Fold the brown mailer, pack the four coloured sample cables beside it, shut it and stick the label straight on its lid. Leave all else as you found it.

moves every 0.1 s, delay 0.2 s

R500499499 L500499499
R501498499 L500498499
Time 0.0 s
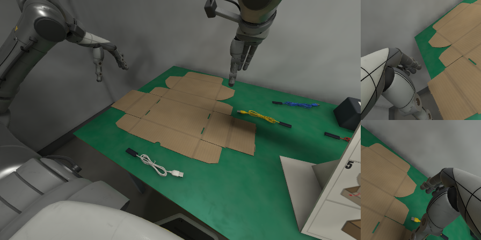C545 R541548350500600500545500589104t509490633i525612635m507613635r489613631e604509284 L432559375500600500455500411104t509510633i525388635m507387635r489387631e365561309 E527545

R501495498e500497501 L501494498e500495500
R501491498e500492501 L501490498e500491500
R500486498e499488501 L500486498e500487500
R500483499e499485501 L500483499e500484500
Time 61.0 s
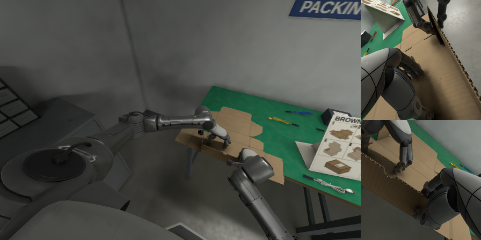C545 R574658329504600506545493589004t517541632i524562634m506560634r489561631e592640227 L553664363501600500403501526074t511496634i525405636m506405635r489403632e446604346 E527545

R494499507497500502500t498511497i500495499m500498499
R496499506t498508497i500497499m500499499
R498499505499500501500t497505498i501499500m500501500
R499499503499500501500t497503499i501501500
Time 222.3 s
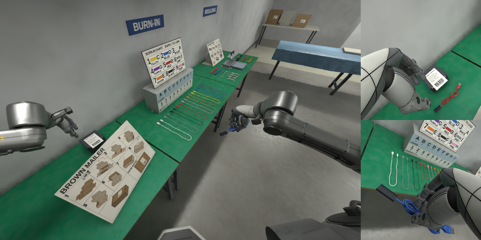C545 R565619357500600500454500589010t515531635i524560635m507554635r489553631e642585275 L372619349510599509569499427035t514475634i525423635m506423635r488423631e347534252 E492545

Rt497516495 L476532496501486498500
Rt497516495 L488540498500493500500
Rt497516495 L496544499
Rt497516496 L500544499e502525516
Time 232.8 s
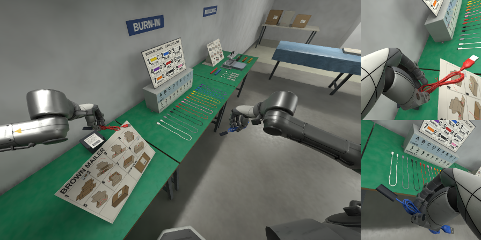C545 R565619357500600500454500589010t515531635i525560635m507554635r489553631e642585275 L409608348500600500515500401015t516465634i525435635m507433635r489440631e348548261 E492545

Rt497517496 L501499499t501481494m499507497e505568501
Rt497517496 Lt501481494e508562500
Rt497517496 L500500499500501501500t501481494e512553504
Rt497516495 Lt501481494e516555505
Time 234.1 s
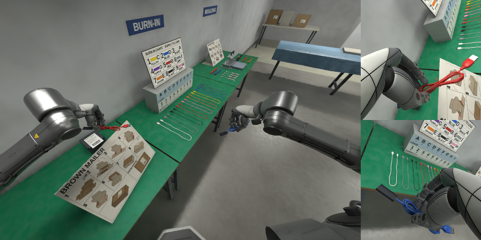C545 R565619357500600500454500589010t515531635i525560635m507554635r489552631e642585275 L409608348500600500514500401015t516465634i525435635m506433635r488440631e359596262 E492545

Rt497517495 Lt500481494 B493510514
Rt496517495 Lt500481494 B487517525
Rt496517495 Lt500481494 B482523535
Rt496516495 Lt500481494 B478529545
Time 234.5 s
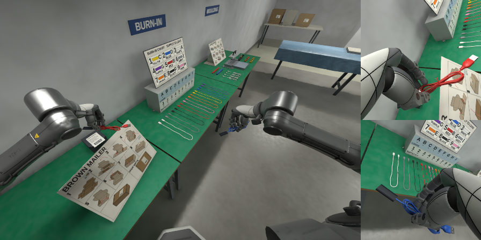C545 R565620357500600500454500589010t515531635i525560635m507554635r489552631e640585274 L408608348499600500514500401015t516465634i525435635m506433635r488440631e358596261 E492545

Rt496516495 Lt500481494 B473535554
Rt496516496 Lt500481494 B469540562
Rt496516496 Lt500481494 B465544568
Rt496516496 Lt500481494 B462547573
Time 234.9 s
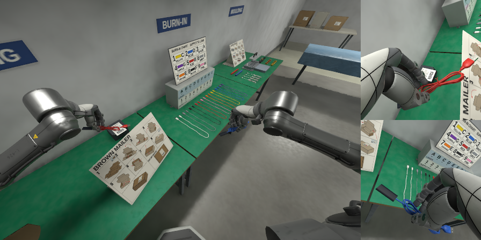C545 R565619356500600500454500589010t515531635i525560635m507554635r489552631e641585275 L408608348499600500514500401015t516465634i525435635m506433635r488440631e359596261 E492545

Rt496517496 Lt500481494 B460550577
Rt496517496 Lt500481494 B459552580
Rt496517496 Lt499481494 B458552581
Rt496517495 Lt499481494 B458551581
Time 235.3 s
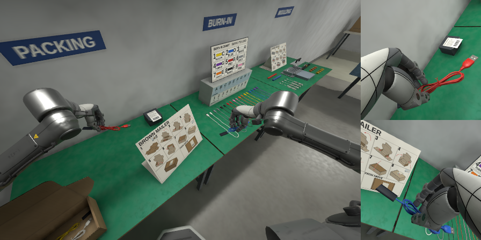C545 R565619356500600500454500589010t515531635i525560635m507554635r489552631e642585274 L409608348499600500514500401015t516465634i525435635m506433635r488440631e359596261 E492545

Rt496517495 Lt499481494 B459550579
Rt496517495 Lt499481494 B461549576
Rt496516495 Lt499481494 B463546571
Rt496516496 Lt499481494 B466542565
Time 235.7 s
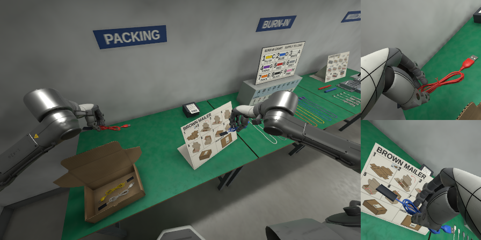C545 R565619357500600500454500589010t515531635i525560635m507554635r489552631e643585275 L409608348500600500514500401015t516465634i525435635m506433635r488440631e360596262 E492545

Rt496516496m499496499 Lt499481494 B470538559
Rt496517496 Lt499481494 B475533550
Rt496517495 Lt499481494 B480527541
Rt496517495m500496498 Lt499481494 B485521531
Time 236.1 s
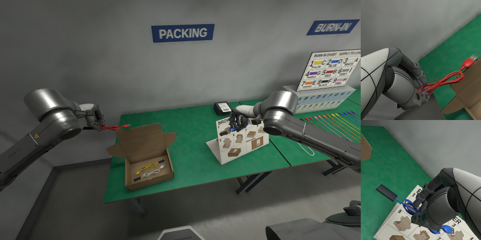C545 R566619357500600500454500589010t515531635i525560635m507554635r489552631e643585276 L409608348500600500514500401015t516465634i525435635m506433635r488440631e360596263 E492545

Rt496517495 Lt499481494 B490514521
Rt496517496 Lt499481494 B495507511
Rt496517495 Lt499481494
Rt496517495 Lt499481494
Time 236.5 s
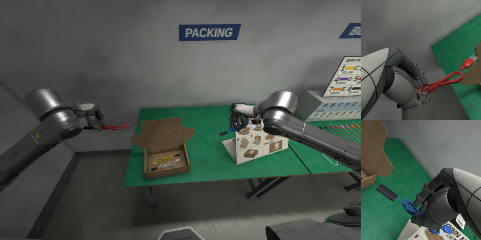C545 R566619357500600500454500589010t515531635i525560635m507554636r489552631e643585276 L409608349500600500514500401015t516465634i525435635m506433635r488440631e361596263 E492545

Rt496517495 Lt499481494
Rt496517495 L499499498500499500500t499481494r500499500
Rt496517496 L498499497t499481494
Rt496517496 Lt498481494
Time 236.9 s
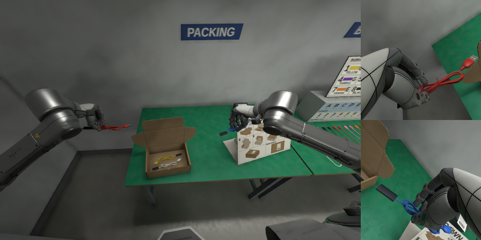C545 R565619357500600500454500589010t515531635i525560635m507554636r489552631e641585275 L409608348499600500514500401015t516465634i525435635m506433635r488440631e359596262 E492545

Rt496517496 Lt498482494
Rt496517495 Lt498482494m501507497
Rt496517495 Lt498482494r500499501
Rt496517495 Lt498481494m500507497
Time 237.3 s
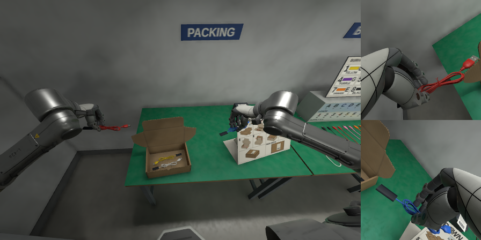C545 R565619357500600500454500589010t515531636i525560635m507554636r489552631e642585276 L409608348500600500514500401015t516465634i525435635m506433635r488439630e360596263 E492545

R500502498t496517495e499504502 L500502498t498481494e501503501
R500509498t496517495e499511502 L499509498t498481494r500501500e501510501
R499517499t496517495e499519502 L499518499t498482494e501518501
R499523499t496517496e498524502 L500524499t498481494e501523500
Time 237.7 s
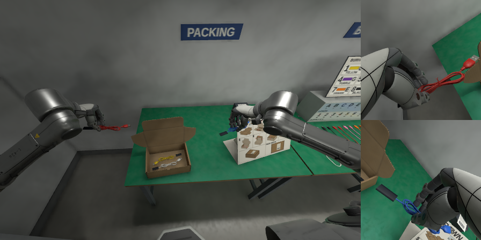C545 R565619357500600500454500589010t515531635i525560635m507554636r489552631e642585275 L409608348500600500514500401015t516465634i525435635m507433635r488439631e359596263 E492545

R500525499t496517496e498525501 L500525499t498481494e501524500
R500523499t496517496e499524501 L500523499t498481494e501523500
R500520499t496517495e499522502 L500520498t498481493e501521501
R500516499t496517495e500519502 L500517498t498481493e500519502
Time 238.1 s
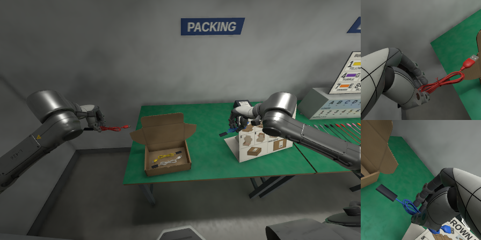C545 R565621357500600500454500589010t515531635i525560635m507554636r489552631e641586275 L409610348500600500514500401015t516465634i525435635m506433635r488439631e360597262 E492545

R500510499t496517495r500497498e500515503 L500511499t498481494e500515504
Rt496517495e500507503 Lt498482494
Rt496517495 Lt498482494
R500499498t496516495 Lt498481494
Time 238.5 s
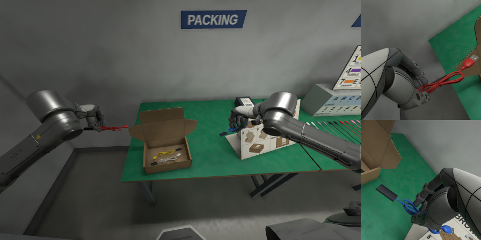C545 R565619357500600500454500589010t515531635i525560635m507554636r489552631e642586275 L409609348500600500514500401015t516465634i525435635m506433635r488439631e359597262 E492545

Rt496516495 Lt498481494
Rt496516495 Lt498481494
R497503498t496517496r500497499 L508505496501500499500t498481494
R492510496500502500500t496517496 L525516491503500498500t498481494
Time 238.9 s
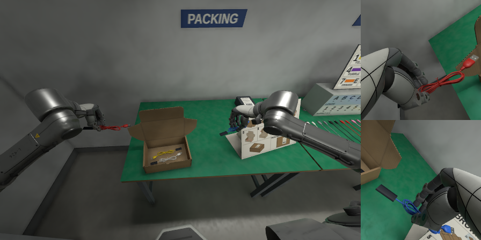C545 R565619357500600500454500589010t515531635i525560635m507554636r489553631e642585276 L409608348500600500514500401015t516465634i525435635m506433635r488439631e359596263 E492545

R488515495500503500500t496517496 L539525487505500497500t498481494
R486516494500503500500t496517495m499495497 L545528486506500497500t498481494
R486516494500503500500t496516495 L546528486507500497500t498481494
R486517494500503500500t496516495 L545529487506500496500t498481494
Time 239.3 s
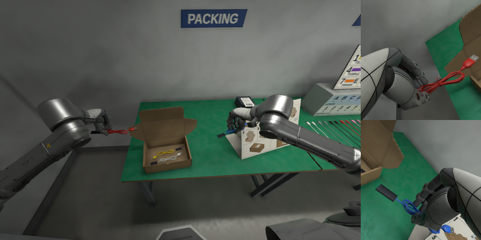C545 R562623356500600500456500590010t515531635i525560635m507554636r489553631e640589276 L418615346502600504515504401015t516465634i525435635m506433635r488439631e364604262 E492545

R486517494500502500500t496516496 L545530490506500496500t498481494
R486516494500502500500t496517496 L545530494506500497500t498481494
R486516495501503500500t496517496 L545531498506501497500t498481494
R486517495501503500500t496517495 L544531503507501497500t498481494e530525497
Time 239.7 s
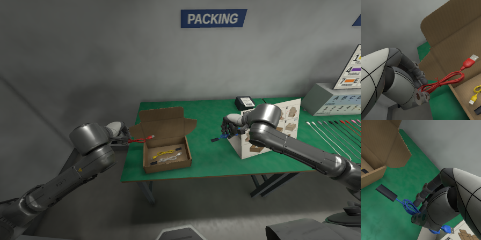C545 R556630354500600500460500592010t515531635i525560635m506554635r489553631e635598277 L438627341507599513515512402015t516465634i525435635m506433635r488439631e375619260 E492545

R486517494500503500500t496517495 L543531506507501497500t498481494e530522498
R485516494500503500500t496517495 L542531509507501498500t498481494e531520498
R487513495500502500500t496516495 L537533512506501498500t498481494e529517498
Rt496516496 L526536517505500498500t498481494e522512499
